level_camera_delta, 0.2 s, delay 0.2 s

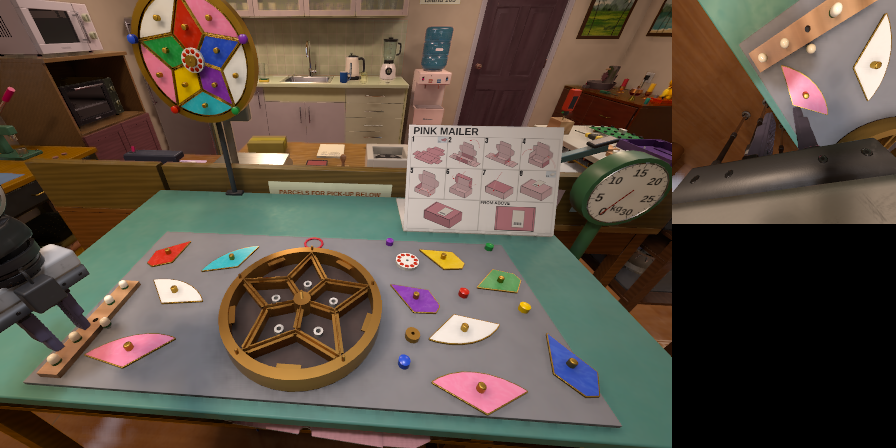R -398 363 243, 1 100 -1, 34 0 94, 26. Base. Head 4 35. Camera 1342, 0 57 82, 100 0 0

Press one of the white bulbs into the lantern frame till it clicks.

R429527505501486501500
